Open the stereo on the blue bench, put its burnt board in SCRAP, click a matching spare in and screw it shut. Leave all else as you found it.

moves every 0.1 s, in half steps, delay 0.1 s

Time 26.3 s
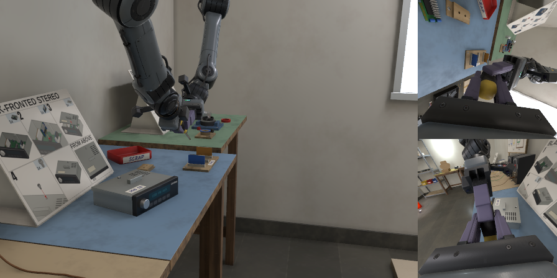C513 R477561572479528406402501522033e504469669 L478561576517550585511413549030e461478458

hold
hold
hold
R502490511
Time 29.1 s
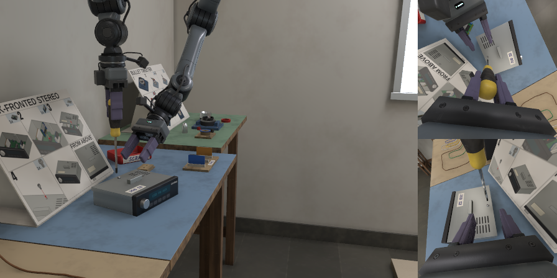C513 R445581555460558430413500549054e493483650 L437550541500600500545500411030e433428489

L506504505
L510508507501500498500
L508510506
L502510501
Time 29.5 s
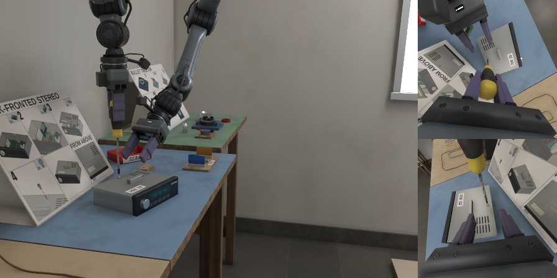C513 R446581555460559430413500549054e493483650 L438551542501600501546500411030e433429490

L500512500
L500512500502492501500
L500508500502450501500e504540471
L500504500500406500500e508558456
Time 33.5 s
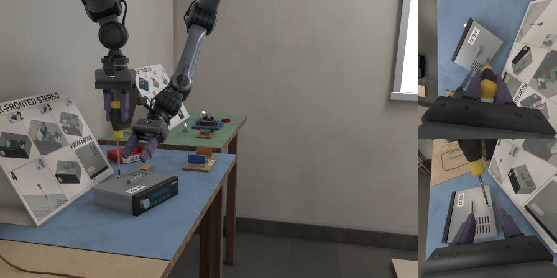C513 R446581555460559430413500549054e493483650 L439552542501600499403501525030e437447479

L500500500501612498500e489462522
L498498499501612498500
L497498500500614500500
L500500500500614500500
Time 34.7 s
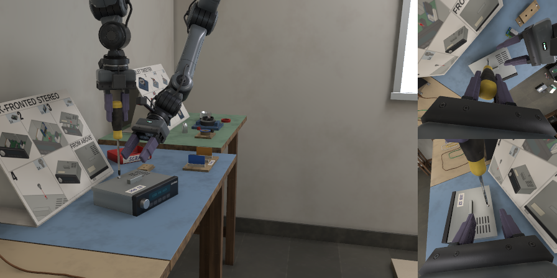C513 R446581555460559430413500549054e493483650 L438552543499600500596501526030e433434487

L500502500501612498500e499494502
L500504500502604501500e500500503
L500508500500564500500e502512494
L500512500500514500500e505528486
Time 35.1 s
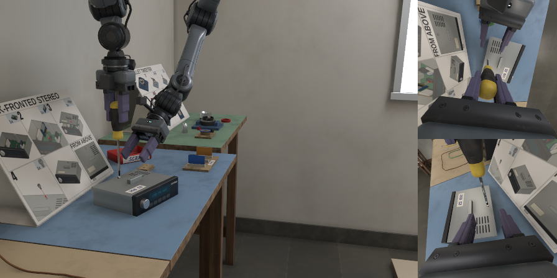C513 R445581555460559430413500549054e493483650 L438553543500600501586501450030e433434486

L500508500500456500500e508542476
L501504498500408500500
L501504498500390500500
L500504500501386498500
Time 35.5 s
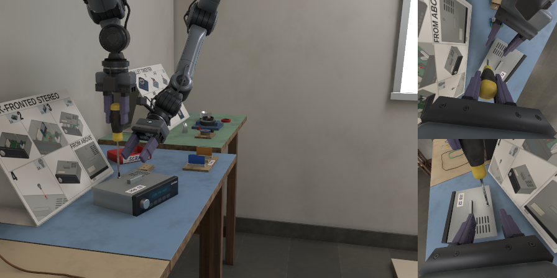C513 R446581555460559430413500549054e493483650 L438554543499600500600501490030e435441482

L500504500501384498500
L501504498501384498500e512530487
L503504500501386498500
L503504500501386498500
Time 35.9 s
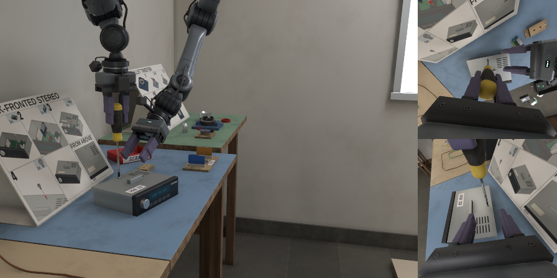C513 R445581555460559430413500549054e493483650 L438554542499600500571501570030e438449478

L503504500501384498500
L503504500501384498500
L502504501501386498500
L502504501501386498500e505512496
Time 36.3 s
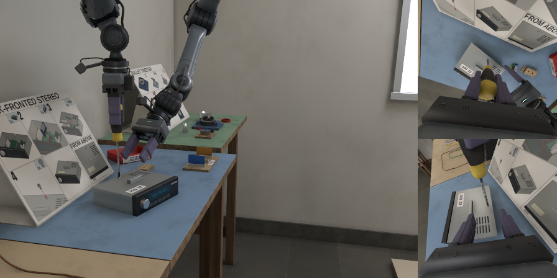C513 R445581555460559430413500549054e493483650 L438554542500600499492501600030e441457475

L502504501501384498500e500502500
L502504501500384500500e501502498
L503504500500386500500e498496499
L502504501500386500500e502502497
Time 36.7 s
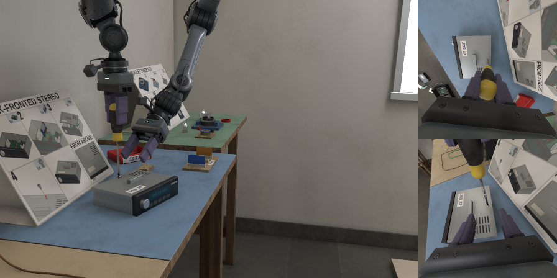C513 R445581555460559430413500549054e493483650 L438554542501600499418501557030e442458475

L502504501500384500500e502504497
L502504501500384500500e504508495
L502504501500386500500e502504494
L503504500502386501500e502502494
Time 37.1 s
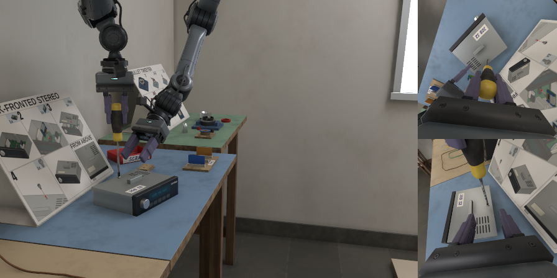C513 R446581555460559430413500549054e493483650 L438553542501600499404501474030e442459475

L502504501500386500500e502502494
L502504501500392500500
L502504501500432500500
hold
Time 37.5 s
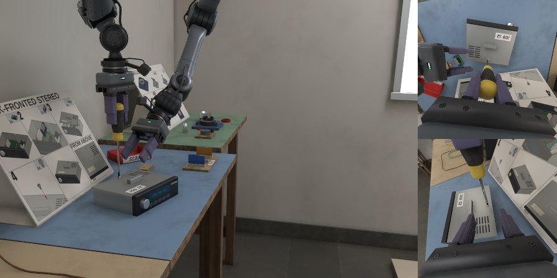C513 R445581555460559430413500549054e493483650 L438553543501600500451500413030e443460474

hold
hold
L500496500e493486500
L500488500500506500500e484472501
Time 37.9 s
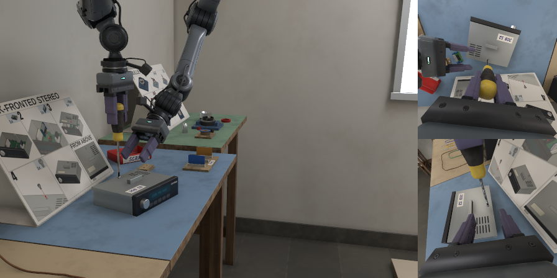C513 R445581555460559430413500549054e493483650 L438553542501600500455501411030e444461473

L500488500500548500500e480462507
L500496500500592500500e480462510
L500498500500610500500
L500498500500612500500
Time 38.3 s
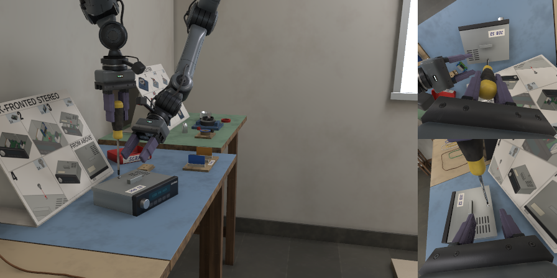C513 R446581555460559430413500549054e493483650 L438552542501600500419501441030e440454475

L498498499500612500500
L498500499500612500500
L500500500500614500500
L500500500500614500500
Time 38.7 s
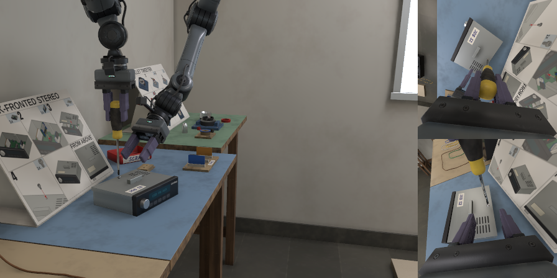C513 R446581555460559430413500549054e493483650 L438552542501600499403501524030e437448478

L500498500500612500500e489462522
L500498500500612500500
L497500500500612500500
L499500502501614498500
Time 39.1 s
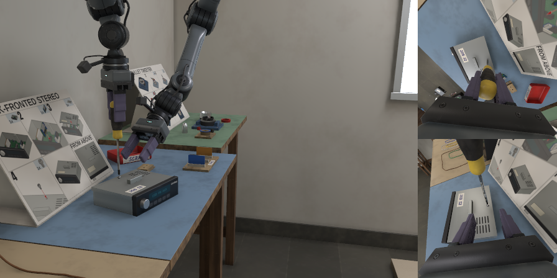C513 R445581555460559430413500549054e493483650 L438552542500600499457501590030e435440483

L500498500501614498500e495478514
L500498500502612501500e499496502
L500500500502612501500e500500497
L500500500500614500500e500500500
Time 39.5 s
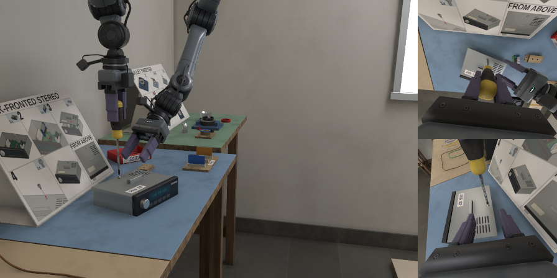C513 R446581555460559430413500549054e493483650 L438552542500600500541500591030e434435485

L500500500500614500500e499494504
L500500500500612500500e499494504
L500500500500612500500e500500497
L500500500500614500500
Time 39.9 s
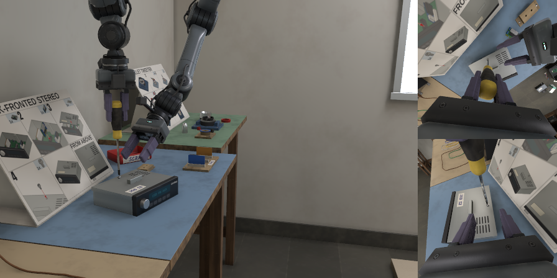C513 R446581555460559430413500549054e493483650 L438552542499600500596501527030e433434486

L500500500500614500500e498488509
L499502502501604498500e500500500
L500510500501564498500e502514494
L500512500500514500500e504524491
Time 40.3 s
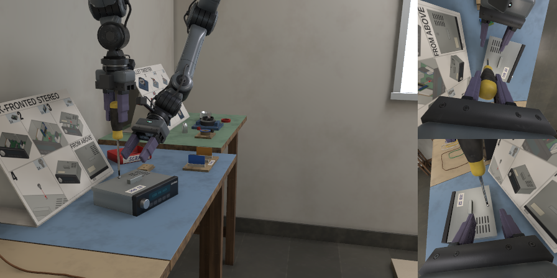C513 R446581555460559430413500549054e493483650 L438553542500600501586500450030e433433487

L502508501500454500500
L500504500500408500500
L501504498500390500500
L501504498500386500500
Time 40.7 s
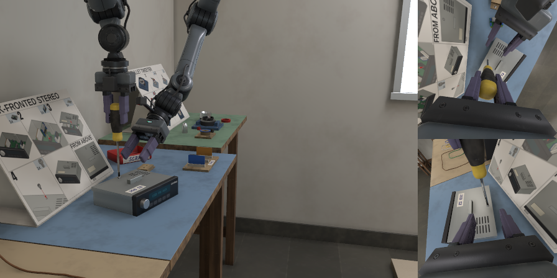C513 R446581555460559430413500549054e493483650 L438553543500600500600500490030e435439483

L501504498500384500500
L501504498501384498500
L501504498501386498500e511528486
L500504500501386498500
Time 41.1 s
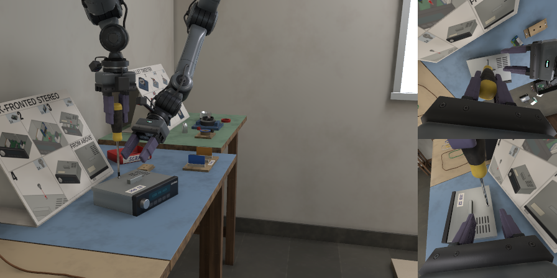C513 R446581555460559430413500549054e493483650 L438553542499600500571501570030e437448478

L502504501500384500500
L503504500500384500500
L501504498501384498500
L500504500501384498500e514528488
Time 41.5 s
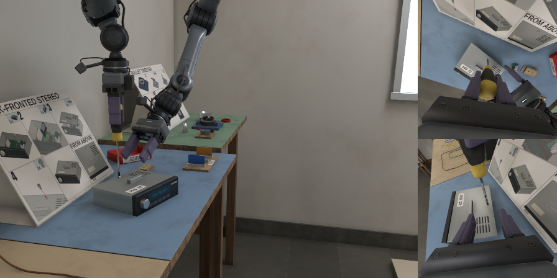C513 R446581555460559430413500549054e493483650 L438553542500600499492501600030e440455476

L502504501500384500500e505510496
L502504501500386500500e502504497
L502504501502386501500e502504497
L502504501502384501500e501502496
